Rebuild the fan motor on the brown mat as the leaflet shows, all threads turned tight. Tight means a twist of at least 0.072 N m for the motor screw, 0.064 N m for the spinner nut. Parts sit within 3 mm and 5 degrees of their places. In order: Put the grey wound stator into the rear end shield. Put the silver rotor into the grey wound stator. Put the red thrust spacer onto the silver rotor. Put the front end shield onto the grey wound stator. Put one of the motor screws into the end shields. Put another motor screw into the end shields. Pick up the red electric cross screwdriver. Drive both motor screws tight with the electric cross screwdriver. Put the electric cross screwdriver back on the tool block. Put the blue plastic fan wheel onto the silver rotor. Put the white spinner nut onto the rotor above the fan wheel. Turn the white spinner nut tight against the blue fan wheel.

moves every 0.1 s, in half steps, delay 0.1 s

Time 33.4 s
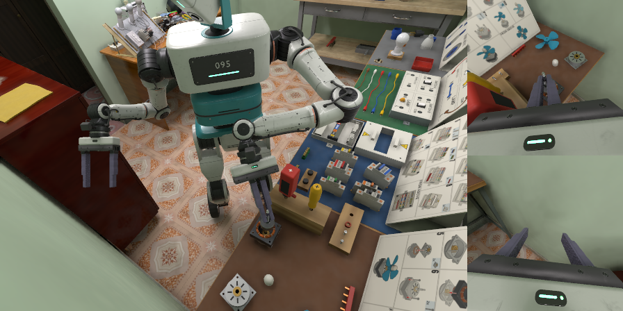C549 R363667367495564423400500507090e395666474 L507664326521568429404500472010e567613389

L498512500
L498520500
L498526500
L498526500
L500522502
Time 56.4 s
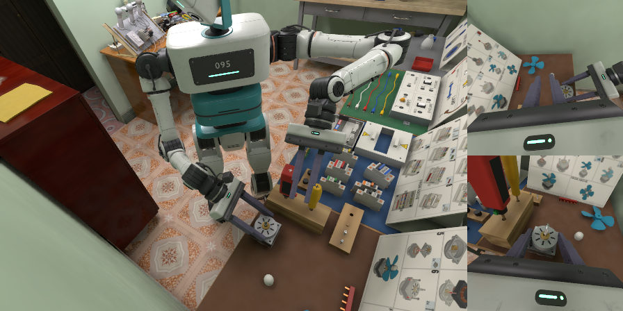C549 R507676327573560468460500408068e422667407 L530632323471569433408501540023e604590420

R465470516 L590548497531508484500
R459468518 L586556497531508484500e491496486
R461472526502502500500 L576566498531508482500
R462476538e479510523 L568572500531506482500
R461480554500504502500e478516535 L558582503531506482500
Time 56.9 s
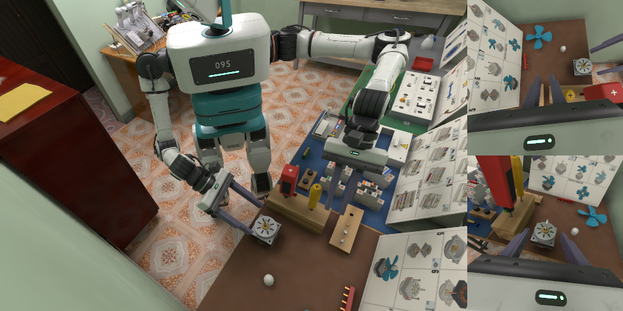C549 R496667334573560467458500409082e415669411 L554650322480590461412501547023e601591416

R462486566500506502500e474518543 L550588503529508482500
R462486570502506502500e473516548 L544588504529508482500
R462488566502504502500e474512543 L536582504527506485500
R476492541502502502500e485506527 L522564501521504487500
Re496502506 L512546499514502491500
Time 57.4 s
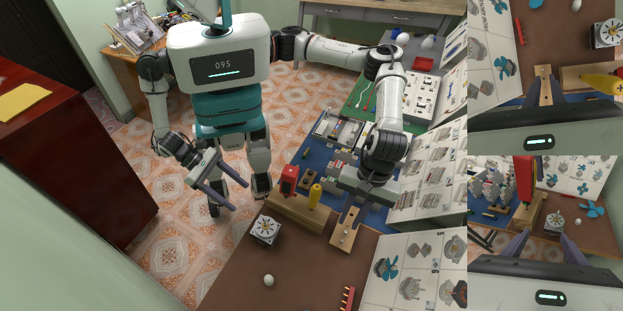C549 R487664350570561464454500411082e409673422 L565671323490598485415500553023e591596404

L506528500
L502516500502500498500
hold
hold
hold
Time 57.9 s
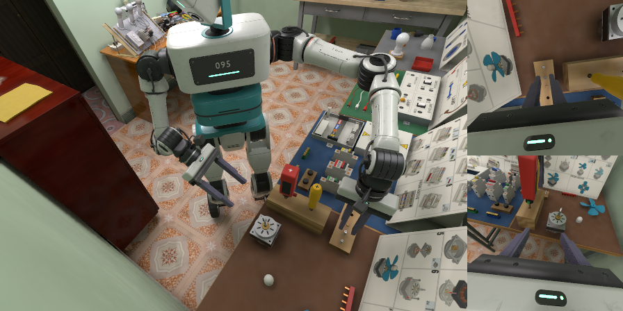C549 R487664351570562464454500411082e409672421 L565676323493599490416500554023e589598402

L502500500
hold
hold
hold
L498514496
